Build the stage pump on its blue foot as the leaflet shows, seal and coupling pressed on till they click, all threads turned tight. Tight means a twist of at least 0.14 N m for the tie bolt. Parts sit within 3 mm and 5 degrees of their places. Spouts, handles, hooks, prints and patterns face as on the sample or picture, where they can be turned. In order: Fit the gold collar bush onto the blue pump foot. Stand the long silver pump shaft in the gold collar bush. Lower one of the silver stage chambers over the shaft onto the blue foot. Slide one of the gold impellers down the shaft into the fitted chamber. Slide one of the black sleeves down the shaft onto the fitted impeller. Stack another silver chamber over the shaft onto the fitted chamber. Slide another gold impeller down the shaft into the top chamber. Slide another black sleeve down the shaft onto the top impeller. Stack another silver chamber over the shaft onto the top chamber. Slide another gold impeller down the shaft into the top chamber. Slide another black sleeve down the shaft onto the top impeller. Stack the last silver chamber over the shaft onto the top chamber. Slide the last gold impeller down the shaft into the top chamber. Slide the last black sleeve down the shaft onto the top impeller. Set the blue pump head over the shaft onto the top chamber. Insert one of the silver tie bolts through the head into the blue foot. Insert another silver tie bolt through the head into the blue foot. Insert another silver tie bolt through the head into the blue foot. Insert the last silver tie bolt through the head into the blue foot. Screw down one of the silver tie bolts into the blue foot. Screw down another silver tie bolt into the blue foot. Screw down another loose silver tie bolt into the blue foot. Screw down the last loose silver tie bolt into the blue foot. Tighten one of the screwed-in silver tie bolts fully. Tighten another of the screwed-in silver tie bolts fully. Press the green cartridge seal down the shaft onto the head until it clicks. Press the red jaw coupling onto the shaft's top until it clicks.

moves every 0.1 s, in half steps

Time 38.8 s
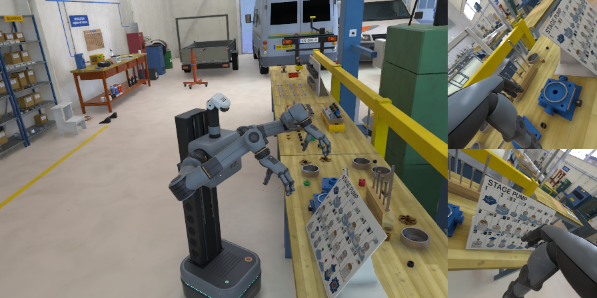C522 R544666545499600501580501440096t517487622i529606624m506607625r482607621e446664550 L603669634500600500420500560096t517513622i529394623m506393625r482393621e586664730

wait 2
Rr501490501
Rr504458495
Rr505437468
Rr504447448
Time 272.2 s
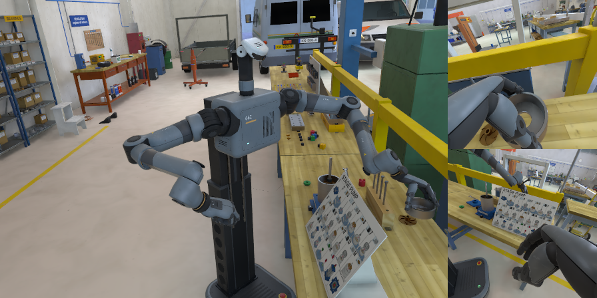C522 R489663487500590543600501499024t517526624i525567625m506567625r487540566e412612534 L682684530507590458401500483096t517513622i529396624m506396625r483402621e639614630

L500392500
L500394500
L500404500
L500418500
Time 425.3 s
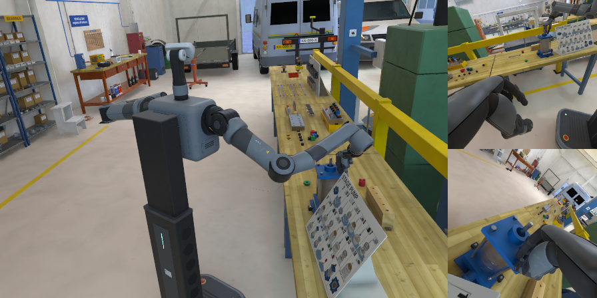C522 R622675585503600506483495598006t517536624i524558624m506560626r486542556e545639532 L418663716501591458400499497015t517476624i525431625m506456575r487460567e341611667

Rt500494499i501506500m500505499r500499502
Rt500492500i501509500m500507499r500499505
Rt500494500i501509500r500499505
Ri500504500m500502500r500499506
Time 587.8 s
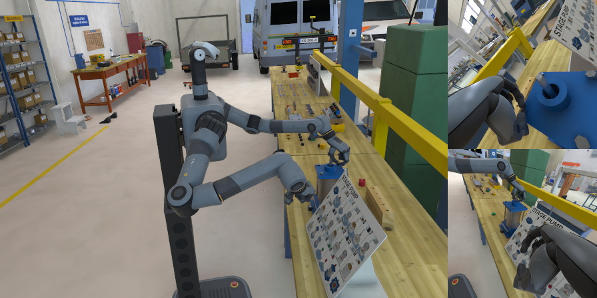C522 R553663512477591535583500556010t517528607i526565608m506544575r487540567e459638482 L627678610504600496433506574000t516467607i525444608m506456570r487459562e529640669

L503502499499598502500t500501500i500500499m500500502r500500502
L501500498498572499500t500502500i500499500r500500502
L500498500498534499500i500498500
L498498503500484500500t500503500i500497501e487522511
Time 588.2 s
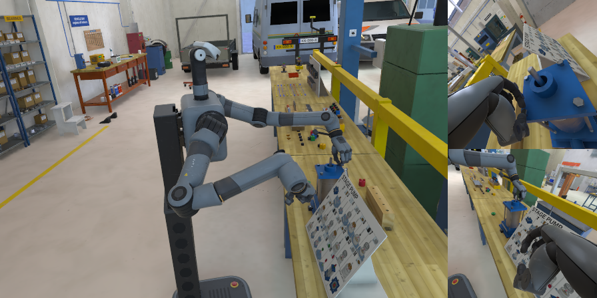C522 R554664511476591535583500556010t517528607i526565608m506544575r487540567e459638482 L627677610502600494467506594003t516469607i525443608m506456573r487459564e536629663

L497500505502436501500t500504500i501495500e459564532
L495498504500410500500t501503500i501494500m500500501r500500501
L495496501498400499500m500500502r500500502
L498500499499398497500t501496501i499504501m500500502e461556487
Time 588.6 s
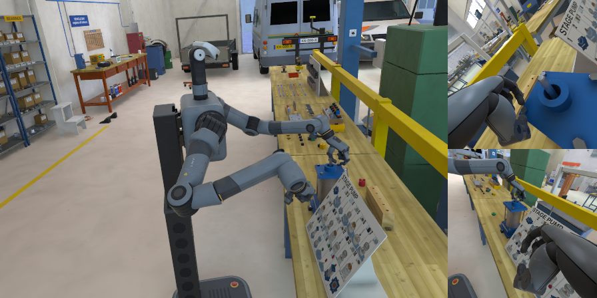C522 R553663512477591535583500556010t517528607i526565608m506544575r487540567e459638482 L626677611505600497416506554009t517472607i525437608m506456574r487459566e527642668

L502502497499396497500t501496500i500504500
L502502497501416498500t501496500i500505500e492522463
L501500498501458498500t500497500i499504500
L500500500501492498500t500497500
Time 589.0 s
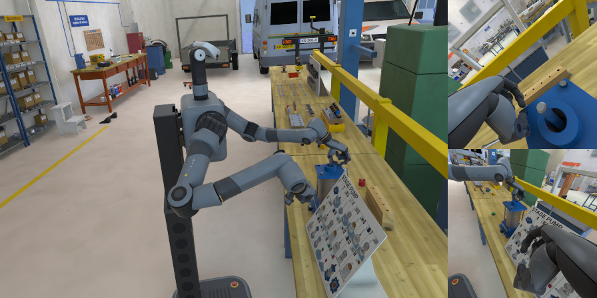C522 R554663511477591535583500556010t517528607i526565608m506544575r487540567e459638482 L626677610507600499401507511002t517468608i525443609m506456575r487459566e524648662

L499500502500506500500t500500499i500501499
L501502503500526500500t502493496i500506495m500500498r500500498
L503502499502560501500t502487493i499512491m500500497r500500497
L504500498502588501500t503483491i499515489
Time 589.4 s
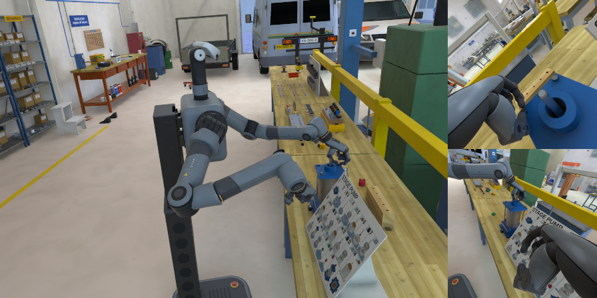C522 R553663511477591535583500556010t517528607i526565608m506544575r487540567e459638482 L626678610507600498405507532001t517467607i525444608m506456573r487459565e525646666

L501500498499598502500t504482490i499516489m500500497r500500497
L503500499499600502500t502490495i499509494m500500499r500500499
L503502499500600500500t501499500i500501500m500500501r500500501
L501500498498582499500t500501500i500499500
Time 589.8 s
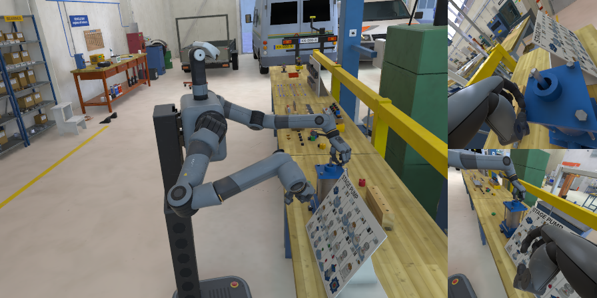C522 R553663511477591535583500556010t517528607i526565608m506544575r487540567e459638482 L626678610503600495457506590001t517467607i525444608m506456572r487459563e533634666

L500498500498546499500t500502500i500498500
R502500501 L499498502500500500500t499503500i500497500
L498500503500450500500t500503500i500497500e467554525
L497498505500416500500t500504500i500494500m500500501r500500501
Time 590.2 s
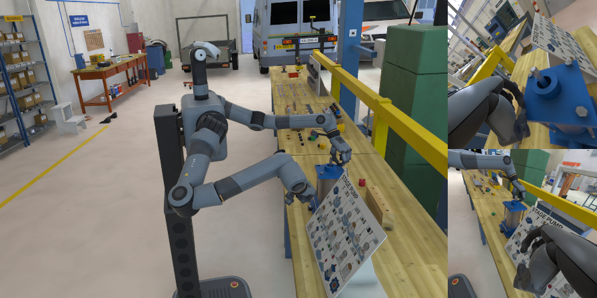C522 R554663512476591535583500556010t517528607i526565608m506544575r487540567e459638482 L627678610503600495446506584005t517470607i525441608m506456572r487459564e533634666

L495496504498402499500t501502500m500500502r500500502
L497498501498398499500t501496501i500503501m500500502r500500503e457560494
L499502497499396497500t501496501i500504501
L502500497501404498500t500496500m500500501e486528460
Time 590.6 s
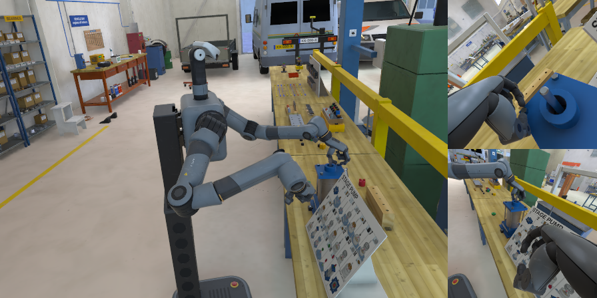C522 R554663512477591535583500556010t517528607i526565608m506544575r487540567e459638482 L626678611506600498404506526003t518468608i525441609m506456574r487459567e524647665

L502500497501444498500t500496500i500504500
L503500499501484498500
L501500503500504500500t500499499i500502499r500500499
L501500503500516500500t501492495i499508495m500500498r500500497
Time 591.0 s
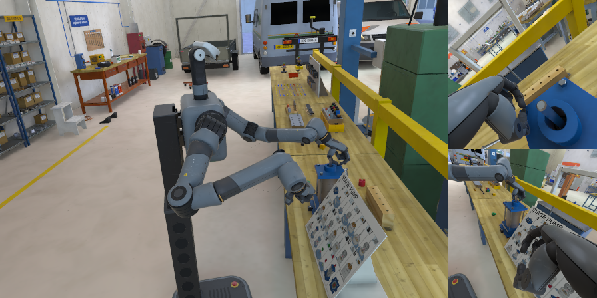C522 R553663512477591535583500556010t517528607i526565608m506544575r487540567e459638482 L626677611507600499401507513001t517467608i525444609m506456575r487459567e524648662

L503502499500550500500t502485491i499513490m500500497
L502502497500582500500t503484491i499514490r500500497
L501500498500596500500t504482491i499516490m500500497r500500497
L501502498500598500500t503487494i499512493r500500498
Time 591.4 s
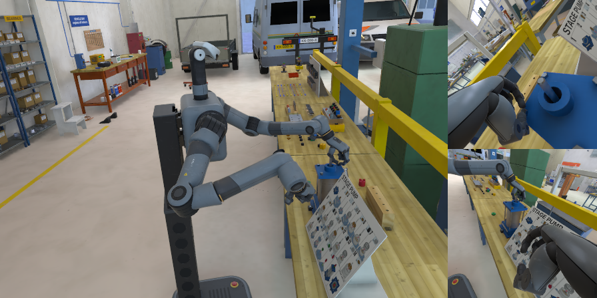C522 R553663512477591535583500556010t517528607i526565608m506544575r487540567e459638482 L627677610505600496425506566000t516467607i525444608m506456571r487459563e527643668

L503502499500600500500t501496498i500504498m500500501r500500501
L501502498500590500500t500501500i500499500
L500500500500556500500t500502500i500498500
L500498500499524502500t499503500i500497500
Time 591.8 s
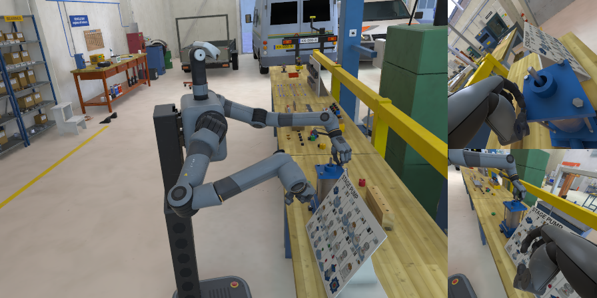C522 R554663511477591535583500556010t517528607i526565608m506544575r487540567e459638482 L627678610502600494468506595002t517468607i525443608m506456573r487459564e536630663

Lt500503500i501497500
Lt500504500i500494500m500500501r500500501
L497498501r500500502
Lt501502500m500500502
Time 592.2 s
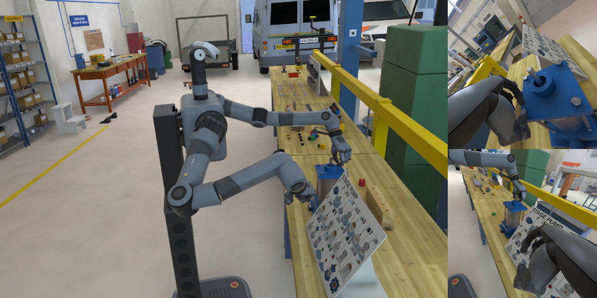C522 R553663512477591535583500556010t517528607i526565608m506544575r487540567e459638482 L626677610502600494469506595009t516472607i525437608m506456573r487459565e536629662

Li500498500
L502502501500492500500t501500500
L502502504501456498500r500501501
L500504504501420498500
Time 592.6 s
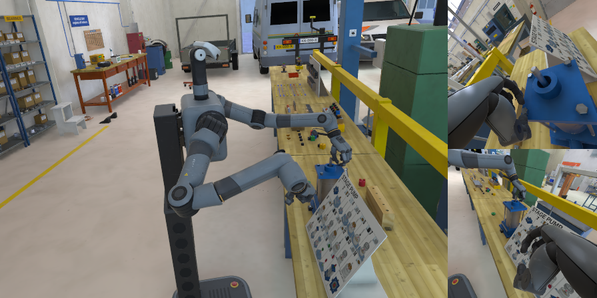C522 R554663511476591535583500556010t517528607i526565608m506544575r487540567e459638482 L627678610503600496450505586009t517472607i526436608m506456575r487460566e534632665

L494502503498406499500
L495498501497402498500t500499500i500501500
L498500499499400497500t500495500i500504500
L502502497501400498500
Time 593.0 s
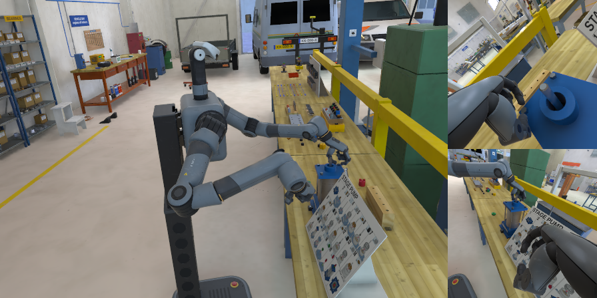C522 R553663512477591535583500556010t517528607i526565608m506544575r487540567e459638482 L626678611506600498405507531006t517470607i525438609m506456575r487460567e526644669

L502502497501432498500i500504500
Li500504500
L501502503500500500500t500503500i499504500
L501502503500510500500t500501500i500501500
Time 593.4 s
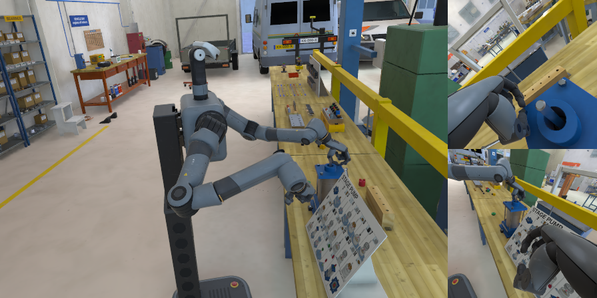C522 R553663511477591535583500556010t517528607i526565608m506544575r487540567e459638482 L626678611507600499401507512002t517468607i525442609m506456575r487460567e525647664

L502502501500538500500t501497499i500503499m500500499r500500499
L502502497502574501500t501495498i500503498m500500498r500499498
L503500499500594500500t501495498i500504498m500500497r500500497
L503500499500600500500t500496499i500502499m500500498r500500498
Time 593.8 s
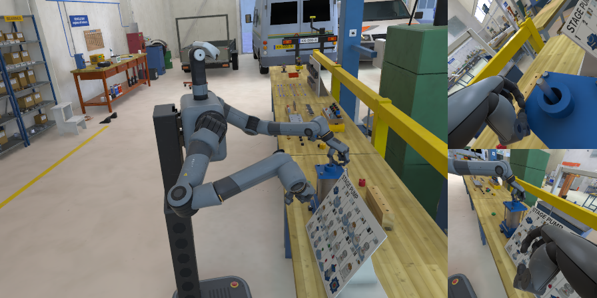C522 R553663511477591535583500556010t517528607i526565608m506544575r487540567e459638482 L626678610506600496422507562002t518468607i525443608m506456572r487460565e527642670

L503500499500598500500t500499500i500501500m500500501r500501500
L503500499499594502500t500501500i500499500r500500502
L503498499497568501500t500502500
L502496501498534499500t499503500i500498500
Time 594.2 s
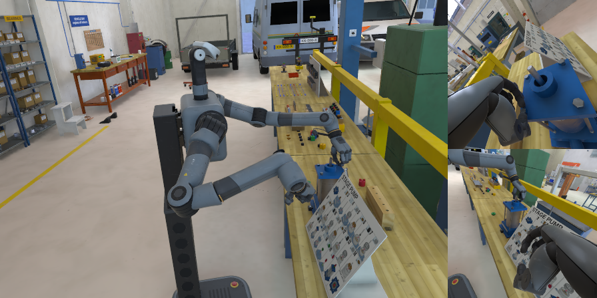C522 R554663511477591535583500556010t517528607i526565608m506544575r487540567e459638482 L627678610503600493468507594004t518470607i525442608m506456574r487460566e536629664

L499498502500484500500i500497500e486524508
L497500505502438501500t500504500i501495500e459566532
L494498506500410500500t500501500i500495500m500500501
L496496502498400499500i500496501
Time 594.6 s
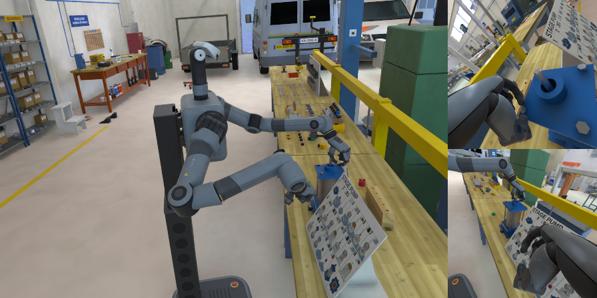C522 R553663512477591535583500556010t517528607i526565608m506544575r487540567e459639482 L626678611505600496429506570009t517472607i525437608m506456574r487460566e530639669

L498498499498398499500t500495500i500504501e461556487
L500502496499396497500i500504501
L502502497501416498500t500496500i500505500
L501500498501458498500t500497500i500505500
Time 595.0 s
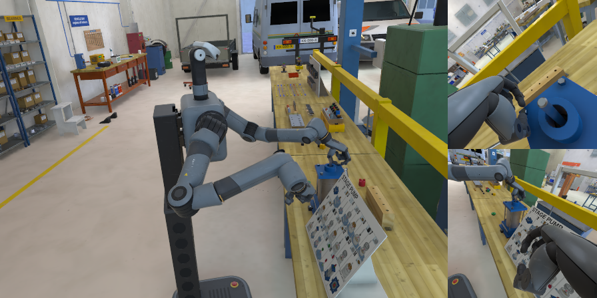C522 R554663511477591535583500556010t517528607i526565608m506544575r487540567e459638482 L627678611507600499401507512004t517469608i525441609m506456575r487460566e524648663

L500502500501492498500t501500499i500502499
L501502503500506500500t501498498i500503498m500500499r500500499
L502502501502524501500t501496498i500503498m500500498
L503502499502560501500i500504498r500500498
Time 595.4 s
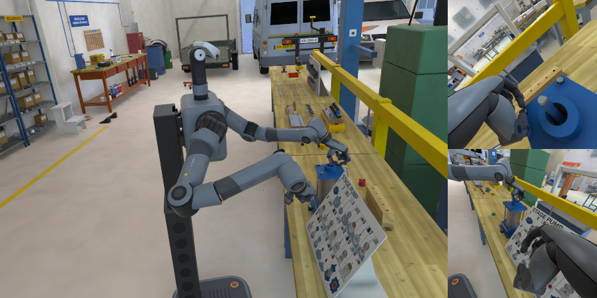C522 R554663512477591535583500556010t517528607i526565608m506544575r487540567e459638482 L627678611507600499403507525002t517469607i525443608m506456573r487460565e524648663

L502502497500588500500t500495499i500504498m500500498
L501502498500598500500t501494499i500505498m500500498r500499498
L503502499499600502500t501497499i500503499m500500499r500500499
L503504499499598502500t501500500i500501500m500500501r500500501
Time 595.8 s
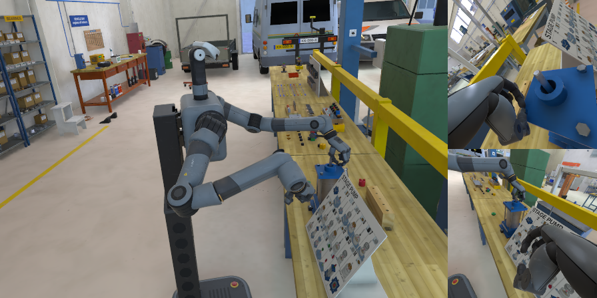C522 R553663512477591535583500556010t517528607i526565608m506544575r487540567e459638482 L627678610504600495443506582002t518468607i525443609m506456572r487459564e530638668

L502502497500582500500t500502500i500499500
L500500500498546499500t499503500i500498500
L499500502499500502500i500497500
L497500505499450502500t500503500i500496500e465556524
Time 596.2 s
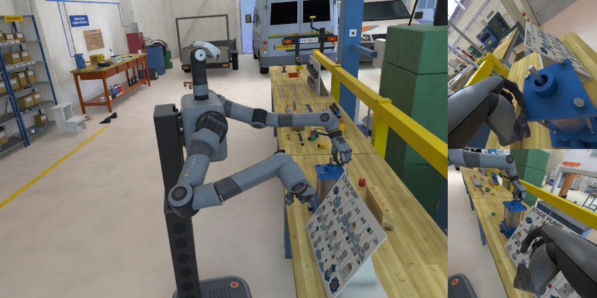C522 R554664511476591535583500556010t517528607i526565608m506544575r487540567e459638482 L627678610502600494461506592006t517471607i525441609m506456573r487460565e536631663

L497498505500416500500i500495500m500500501r500500501
L495496504499402497500i500496500
L497496498499398497500t500497501i500504500m500500502r500500502e456562493
L499500497501396498500t500496501i500505500r500500501
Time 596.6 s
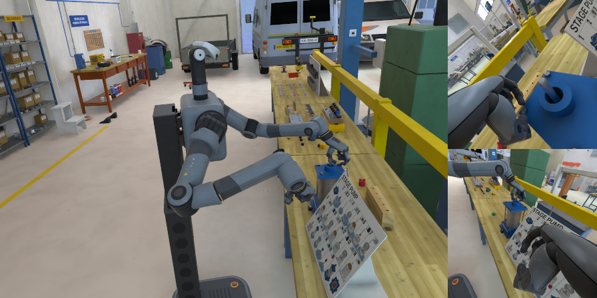C522 R553663512477591535583500556010t517528607i526565608m506544575r487540567e459638482 L626678611506600497410507543007t517471607i525439609m506456574r487460566e525645667

L502502497501406498500e490522469
L502500497499444497500t500497500i500504500
L502500501501484498500t500499500
L499500502500504500500t501497498i500503498m500500499r500500499
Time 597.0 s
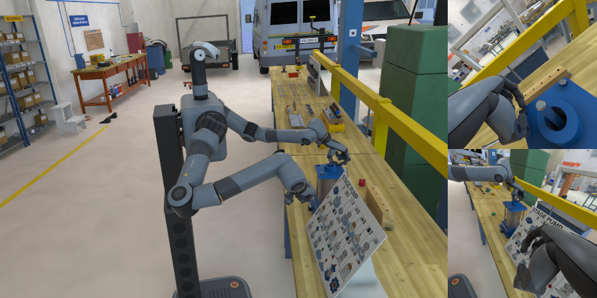C522 R553663511477591535583500556010t517528607i526565608m506544575r487540567e459638482 L626678611508600499401508512002t517469608i525443609m506456575r487460567e524648663

L502502501500516500500t501498498m500500498r500500498
L503502499502550501500t501495498i500505497m500500497
L502500497502582501500r500500498
L501500498500596500500i500506498m500500498r500500498
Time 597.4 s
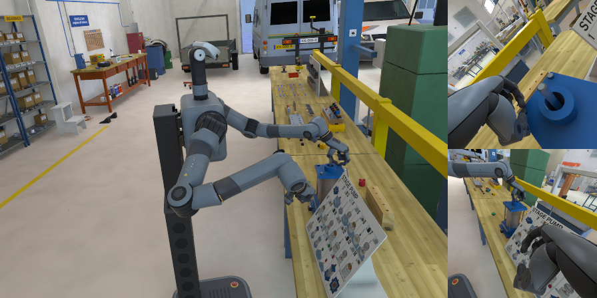C522 R553663511477591535583500556010t517528607i526565608m506544575r487540567e459638482 L627678610506600497415507552002t517468607i525443609m506456572r487460564e526645667

L503502499499600502500t501496499i500504498r500500499e536446505
L503504499499600502500t500499499i500501499m500500501r500500501
L502502497499590502500t500501500i500500499
L498498499498556499500t499502500i500499500
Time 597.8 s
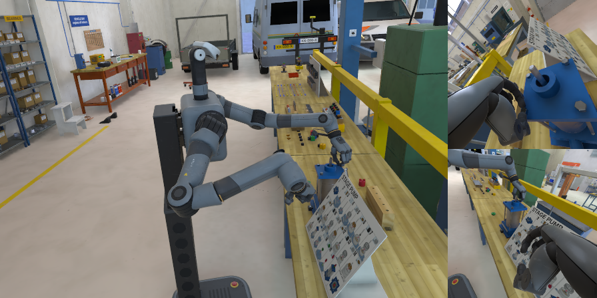C522 R554663511477591535583500556010t517528607i526565608m506544575r487540567e459638482 L627678610503600494465506593002t518468607i525443608m506456573r487460565e535632664

L496496500t499503500i500498500
L496494502t500503500i500497500
L498488503t500505500i500493500
L499480502t500502500m500500501r500500501
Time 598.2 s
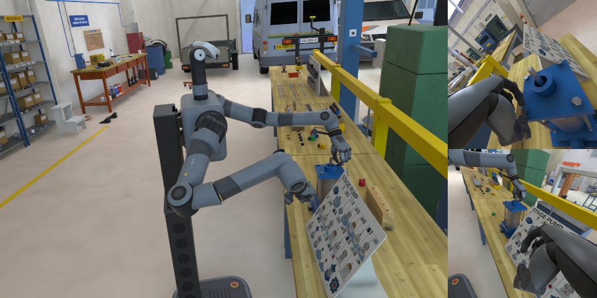C522 R553663512477591535583500556010t517528607i526565608m506544575r487540567e459638482 L626676610503600494468507595009t517472607i525438608m506456573r487460565e536630663

L500478500t500501501m500500502
L501484498r500500502
Lr500500501
hold
hold
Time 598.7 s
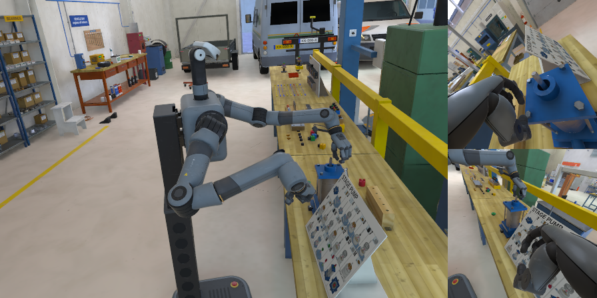C522 R554663512477591535583500556010t517528607i526565608m506544575r487540567e459638482 L627674610503600494468507595010t517472608i526435609m506456575r487460566e536629664

L498504503501458503500
L498504503501416503500t500499500
L494504503498400499500
L493500500499400497500
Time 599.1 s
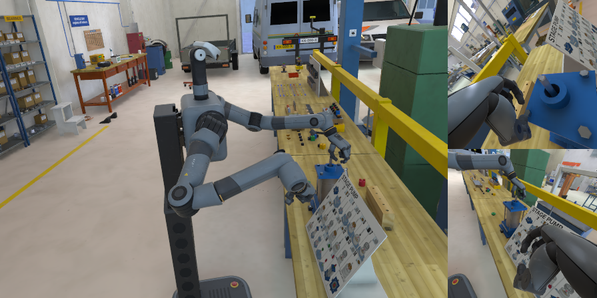C522 R554663512476591535583500556010t517528607i526565608m506544575r487540567e459638482 L626674611504600496428506569010t517472608i526435609m506456575r487460566e529639671

L496502500498402499500
L498506496498412499500
L499510497501432498500
L501510498501466498500
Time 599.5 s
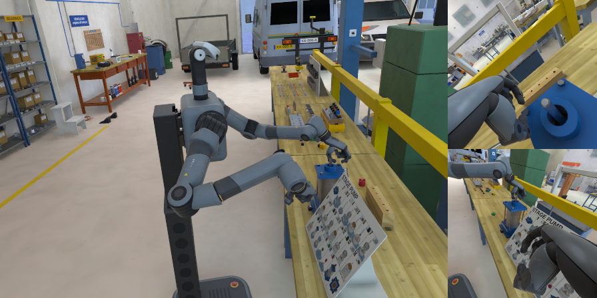C522 R554663511477591535583500556010t517528607i526565608m506544575r487540567e459638482 L626675611507600498401507513009t517472608i526435609m506456575r487460566e525646666

L499512502
L498512503
L501512503t500496500i499505500
L503510499
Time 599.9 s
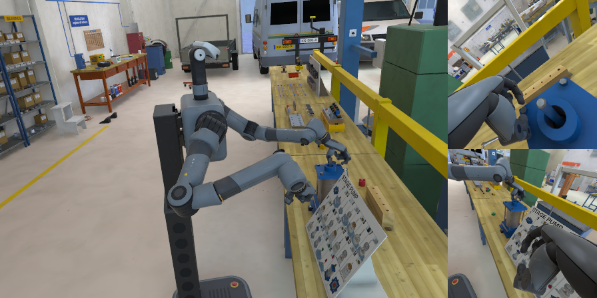C522 R553663512477591535583500556010t517528607i526565608m506544575r487540567e459638482 L626678611507600498401507509008t517471608i525436609m506456575r487460566e524647665

L504506498
L503502499500504500500t500498500i499505500
L500502500500506500500
L501502503500506500500t500504500i499505500
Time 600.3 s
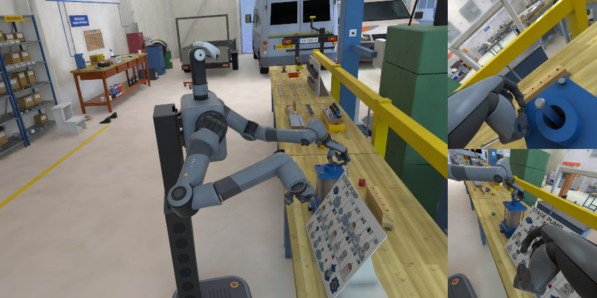C522 R553663511477591535583500556010t517528607i526565608m506544575r487540567e459638482 L626679611507600498401507512002t517468608i525442609m506456575r487460566e524647665

L501502503500508500500t501498498i500503498
L500502500500508500500t502488494i499511493m500500498r500500498
L498500499500516500500t503479489i499517487m500500497r500500497
L498500499500532500500t504478488i499519485
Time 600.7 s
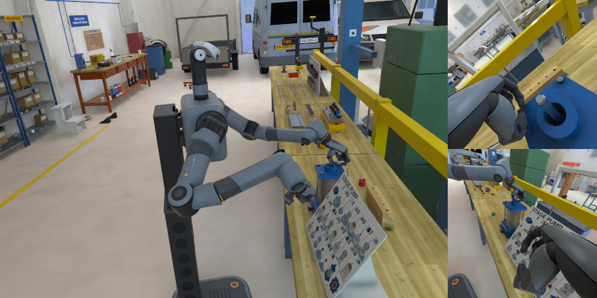C522 R554663511477591535583500556010t517528607i526565608m506544575r487540567e459638482 L626679611507600498402507519001t517467607i525443608m506456573r487460565e525647666

L500500500500546500500t504477487i498521484m500500497r500500497
L500500500500552500500m500500497r500500497
L500500500500552500500i498522484m500500497
L501500498500552500500m500500497r500500497
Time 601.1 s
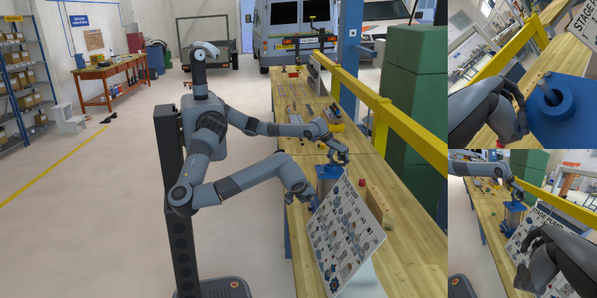C522 R554663512477591535583500556010t517528607i526565608m506544575r487540567e459638482 L626679610506600496415507552000t517466607i525443609m506456569r487460561e527642670

L500500500500544500500
L500500500500524500500m500500497r500499497
hold
Lm500500497r500499498
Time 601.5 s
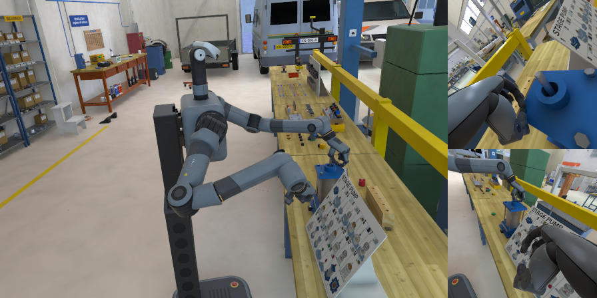C522 R554663511477591535583500556010t517528607i526565608m506544575r487540567e459638482 L627679610504600495428507569000t517466607i525444609m506456566r487459558e529639671

hold
Lt502486493i499513491m500500499
L500498500t500499499i500502499m500500501r500500501
L499494502t500501500i500499500
L498490503t500502500i500498500
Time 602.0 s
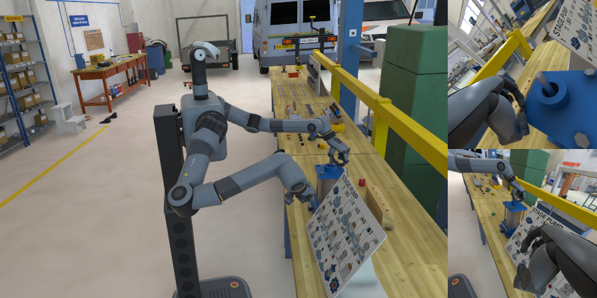C522 R554663511477591535583500556010t517528607i526565608m506544575r487540567e459638482 L627678610504600495427507568001t517467607i525443609m506456565r487458558e529639671

L496484502t500503500i500497500
L497478501t500504500i500495500m500500502r500501501
L499478502t501505500i501493500m500500505r500501504
Lm500500506r500501505
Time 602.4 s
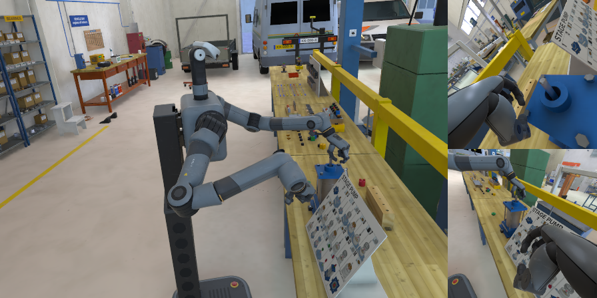C522 R554663512477591535583500556010t517528607i526565608m506544575r487540567e459638482 L626674611505600495427507568009t517472607i525437609m506456569r487459561e529638672

L500496500m500500506r500501506
Lm500500504
Lm500500503r500500503
L500500500
L500500500500496500500t500499500i500501499
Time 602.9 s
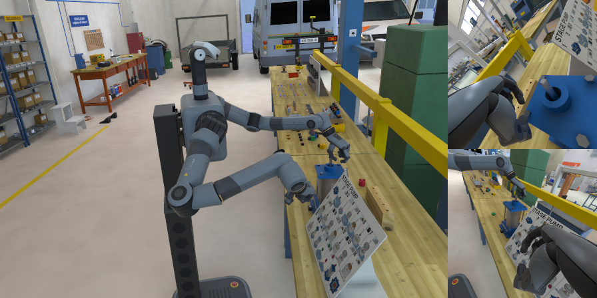C522 R554663512477591535583500556010t517528607i526565608m506544575r487540567e459638482 L626674611504600495427507568011t517473607i526435609m506456574r487460566e529638672

L500502500500474500500r500500501
L498502499501446498500
L497502501501432498500
L498500499501432498500
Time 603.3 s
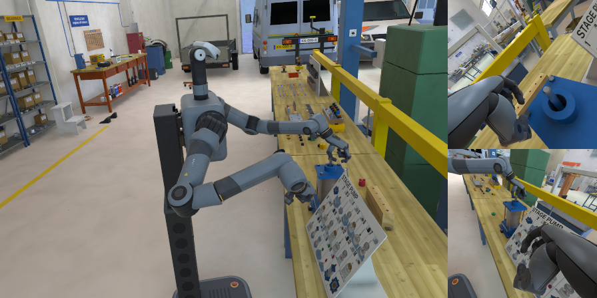C522 R554663512477591535583500556010t517528607i526565608m506544575r487540567e459638482 L626674611506600497409507541010t518472607i526436608m506456574r487460567e526643670

L498504499501438498500
L498508499501448498500
L500510500500470500500
L500512500
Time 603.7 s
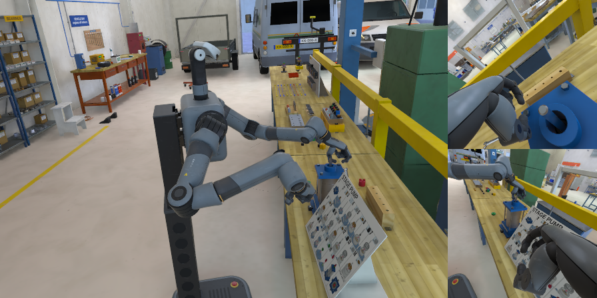C522 R554663511477591535583500556010t517528607i526565608m506544575r487540567e459638482 L626675611508600499400508506010t518472607i526436608m506456574r487460567e525646665

L499512502502498501500
L499512502t500499500i500502500
L500510500t500496500i500504500
L503510499
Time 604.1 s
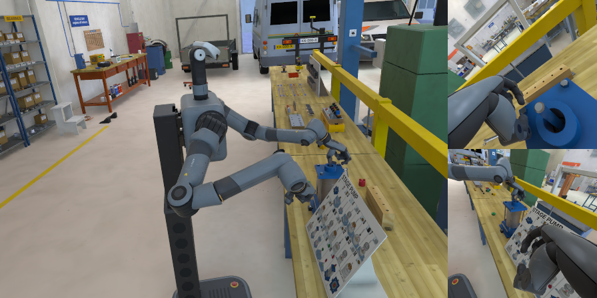C522 R554663512477591535583500556010t517528607i526565608m506544575r487540567e459638482 L626678611507600500400507505008t518471607i525437608m506456574r487460567e525647664

L503506499500502500500t500496500i500504500
L502502501500506500500i500504500
L502500501500508500500t500503500i500504500
L502500501500508500500i500504500
